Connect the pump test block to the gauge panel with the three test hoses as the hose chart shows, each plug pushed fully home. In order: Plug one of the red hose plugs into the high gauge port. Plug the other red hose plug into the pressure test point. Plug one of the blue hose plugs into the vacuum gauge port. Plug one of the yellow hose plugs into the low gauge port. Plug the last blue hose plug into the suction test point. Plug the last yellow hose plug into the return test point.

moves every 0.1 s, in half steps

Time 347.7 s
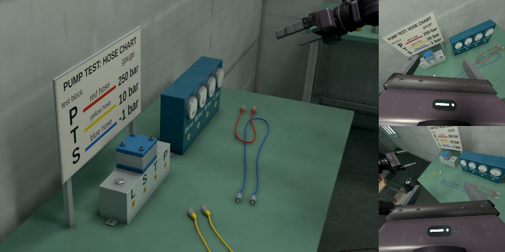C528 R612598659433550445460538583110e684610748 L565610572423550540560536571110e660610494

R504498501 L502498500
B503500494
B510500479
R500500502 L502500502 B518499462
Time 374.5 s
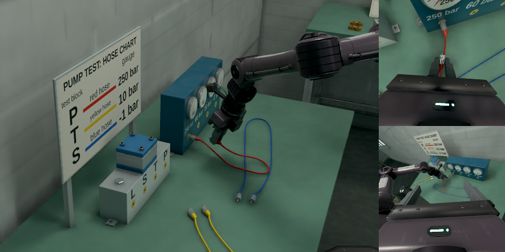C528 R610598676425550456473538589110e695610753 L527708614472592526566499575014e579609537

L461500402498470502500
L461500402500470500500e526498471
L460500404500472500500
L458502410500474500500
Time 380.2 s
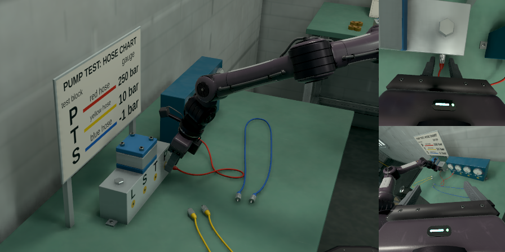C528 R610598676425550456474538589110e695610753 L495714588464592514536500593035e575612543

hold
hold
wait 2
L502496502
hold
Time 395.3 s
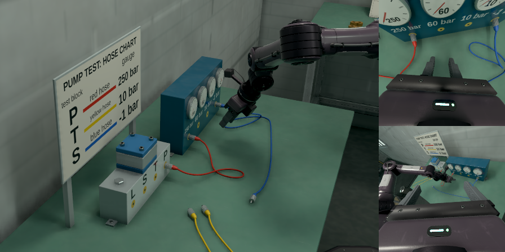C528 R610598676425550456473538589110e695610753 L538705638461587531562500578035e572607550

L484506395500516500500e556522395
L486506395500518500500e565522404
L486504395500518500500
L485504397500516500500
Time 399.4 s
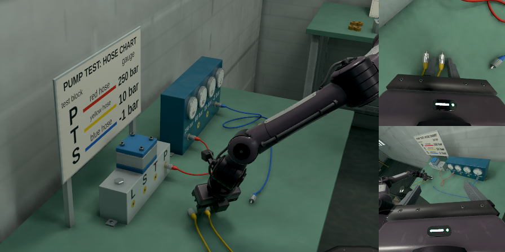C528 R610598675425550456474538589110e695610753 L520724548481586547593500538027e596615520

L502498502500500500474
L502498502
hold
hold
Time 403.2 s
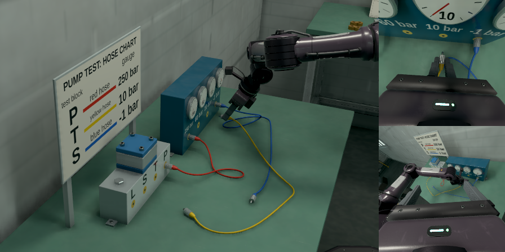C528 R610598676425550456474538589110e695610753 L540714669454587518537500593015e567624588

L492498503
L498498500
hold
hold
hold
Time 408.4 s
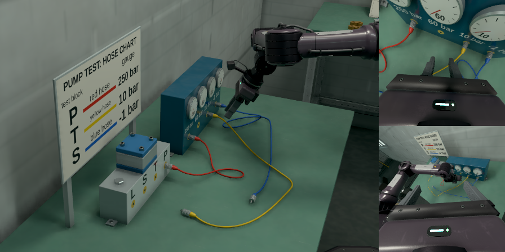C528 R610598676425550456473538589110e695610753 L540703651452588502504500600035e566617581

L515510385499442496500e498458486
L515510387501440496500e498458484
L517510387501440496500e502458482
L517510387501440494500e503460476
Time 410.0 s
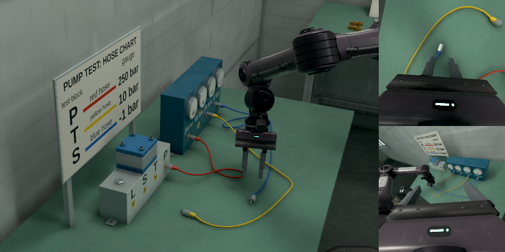C528 R610598676425550456474538589110e696610753 L553711572495592462401500512035e576607541

hold
L502498500
hold
hold
L503504494500506500492
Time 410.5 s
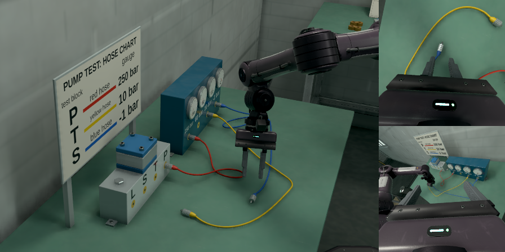C528 R610598676425550456474538589110e696609753 L552711572495592462401500513035e576607541

L504512486500514500500
L507520479500522500500
L507526475500526502500
L506532473500524502500
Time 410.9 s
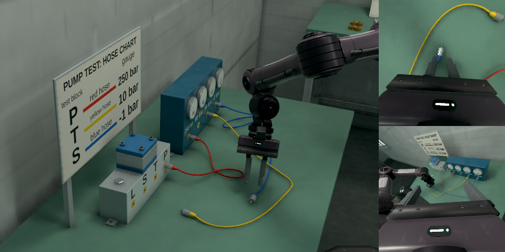C528 R610598676425550456474538589110e696609753 L553716568489592463404500527027e579608537

L503538474500520500500e513520482
L500534482500512500500e510524489
L500526488
L499512496
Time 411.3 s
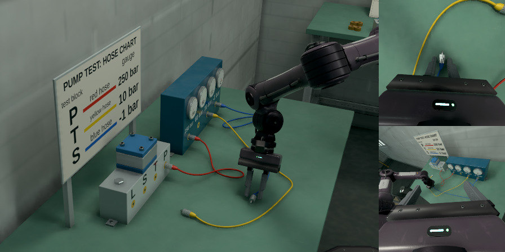C528 R610598676425550456474538589110e695610753 L553723563486592464407500537027e581612534

L502502498
hold
L502498500500500500474
hold
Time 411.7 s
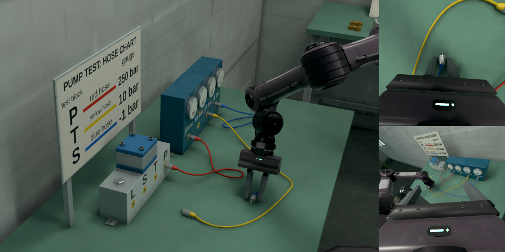C528 R610598676425550456474538589110e695610753 L553724563486592464407500536027e581612534

hold
hold
hold
hold
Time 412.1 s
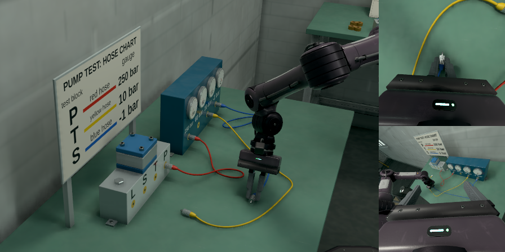C528 R610598676425550456474538589110e695610753 L553724563486592464407500536015e581612534

hold
hold
hold
hold
L504498503
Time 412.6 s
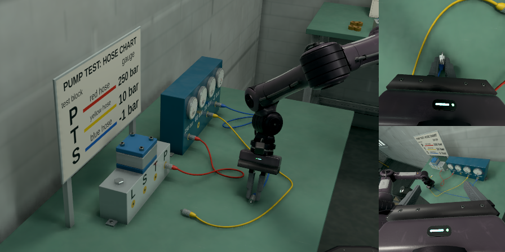C528 R610598676425550456474538589110e695610753 L553724563486592464407500536014e581612534

hold
hold
hold
L502478500
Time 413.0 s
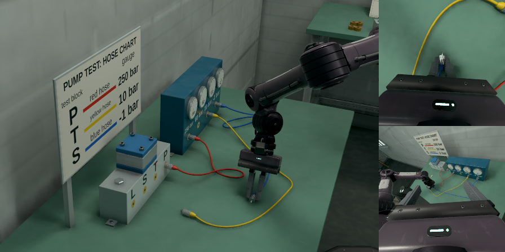C528 R610598676425550456474538589110e695610753 L553723563486592464407500537014e581612535

L498454500500502500500
L482434498500514500500
L464426497500528500500
L440448498500542500500
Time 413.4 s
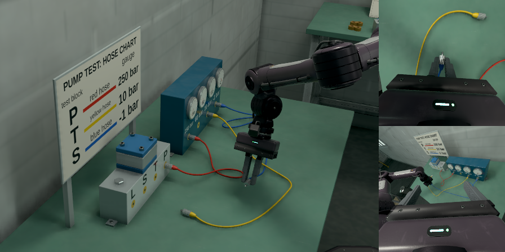C528 R610598676425550456473538589110e695610753 L547709563481593467414500550014e586610528

L424478498500556500500
L416494497500562500500
L414498497500562502500
L416498493502562502500
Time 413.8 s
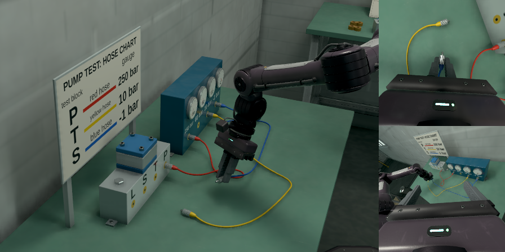C528 R610598676425550456474538589110e695610753 L528709563469593479445501584014e589610525

L423498490502564502500
L427498484502564502500
L430498479502562502500
L436498467500562502500
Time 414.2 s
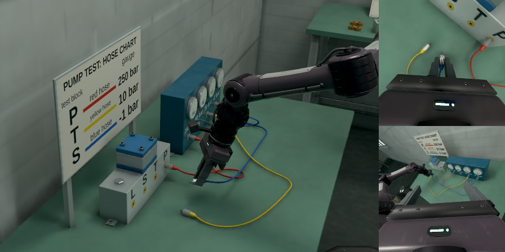C528 R610598675425550456474538589110e695610753 L512708558462593496490500599014e593611522

L441500460500562502500
L445502456500560500500
L447506461500556500500
L453518478500538502500
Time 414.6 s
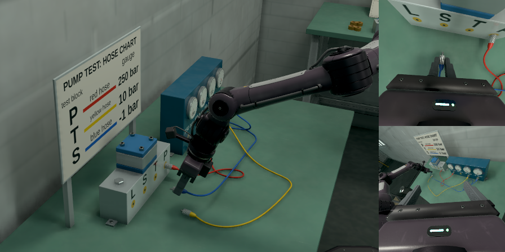C528 R610598675425550456474538589110e695610753 L499710549464593513532499595014e590611524

L462528497500518502500
L475520507500506500500
L483508508500502500500
L485500506
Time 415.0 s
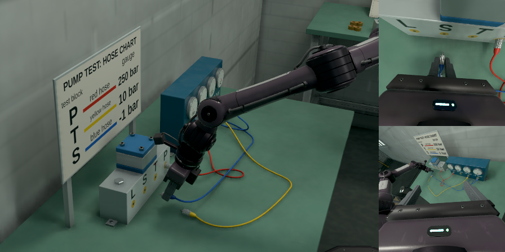C528 R610598676425550456474538589110e695610753 L493715550465593515537499593014e584612531

L487498506
L493498505
hold
hold
L504496501
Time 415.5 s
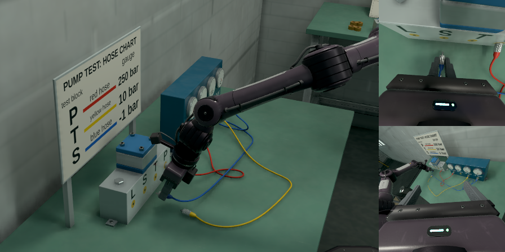C528 R610598676425550456474538589110e695610753 L491715551465593515537499593014e582613533

hold
hold
hold
L491498507
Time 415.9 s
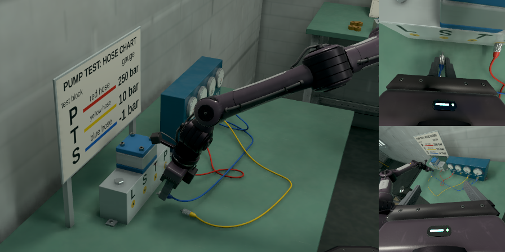C528 R610598675425550456474538589110e695610753 L491715551465593515537499593014e582613533

L478496511498500502500
L474496513
L476498511
L483498508
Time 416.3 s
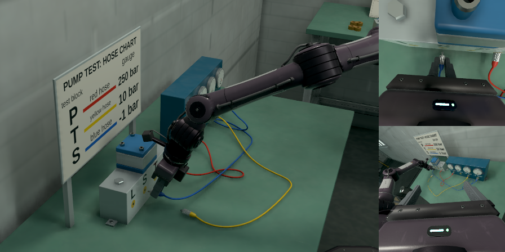C528 R610598676425550456474538589110e695610753 L485715554465593514537500593014e578614539

L489496507
L493496505
L493496505
L489496507
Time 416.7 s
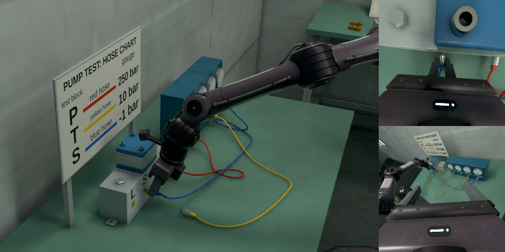C528 R610598675425550456473538589110e695610753 L483715555465593514537500593015e576615541

L483496508
L481496510
L476498511
L476498511
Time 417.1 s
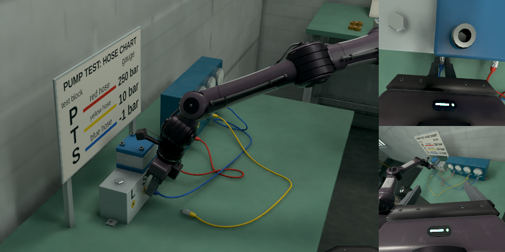C528 R611598675425550456473538589110e695610753 L482715555466593513537500593015e574616545

L477498509
hold
L485498506
L496498503
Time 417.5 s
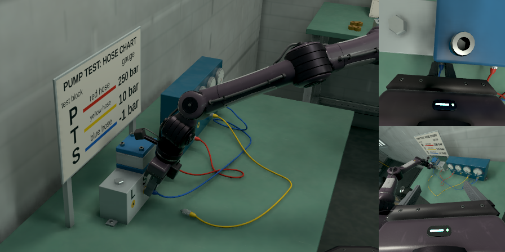C528 R610598676425550456473538589110e695610753 L481715555466593513537500593015e573617547

L506498499
L508498499
L508496501502500502500
hold
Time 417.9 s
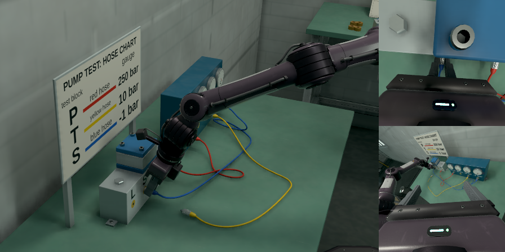C528 R609598676425550456474538589110e695610753 L481715555464592514537500593015e575615543

hold
L506496501500500500520
hold
hold
hold
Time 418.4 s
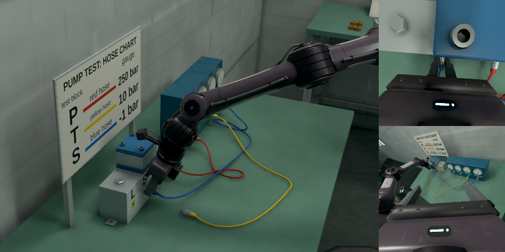C528 R610598676425550456474538589110e695610753 L481715555464592514536500593016e576615542

hold
hold
hold
hold
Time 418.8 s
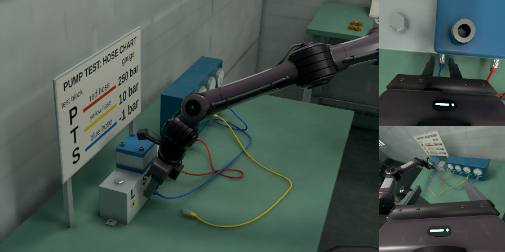C528 R610598675425550456474538589110e695610753 L482715555464592514537500593035e576615542

hold
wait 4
L504496501
hold
hold
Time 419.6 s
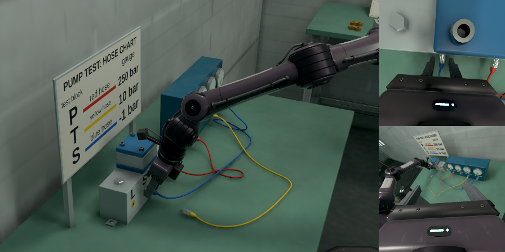C528 R610598676425550456474538589110e695610753 L482714555464592514537500593035e576615542

L515480496
L530464490
L551452479500504500500
L573452469500508500500
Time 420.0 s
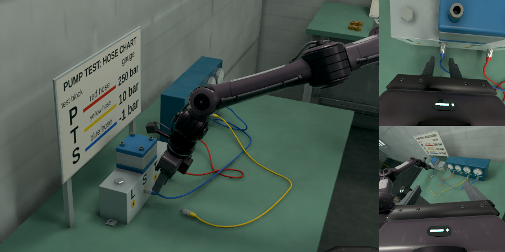C528 R610598676425550456473538589110e695610753 L490707551464592514538501592035e581611533

L586478461500512500500
L590508458500516498500
L584522459500518498500
L571524467500516498500
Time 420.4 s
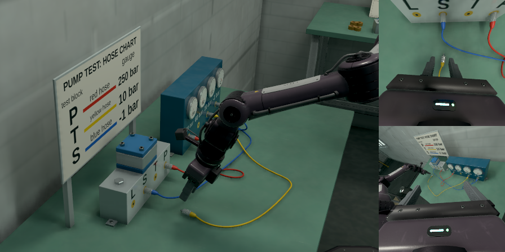C528 R610598675425550456473538589110e695610753 L508709542466592518549501587035e597612518

L554520475500512498500
L534512484500508500500
L519504492
hold
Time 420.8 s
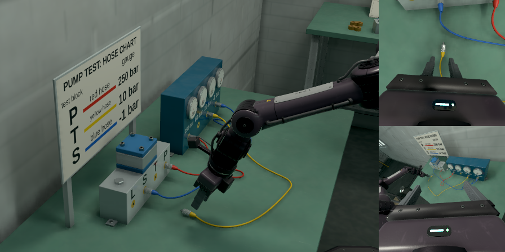C528 R610598676425550456474538589110e695610753 L514711539468593520553501585035e604614514

hold
hold
hold
L493510507500500500492
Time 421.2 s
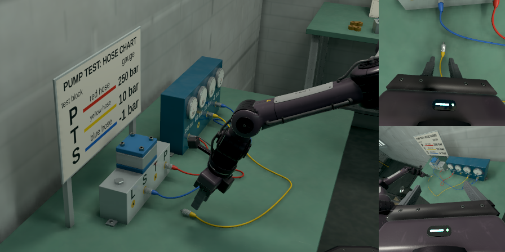C528 R610598676425550456474538589110e695610753 L514711539468593520553500585035e604614514

L484526514
L477540521
L475546521500500500500
L484540516
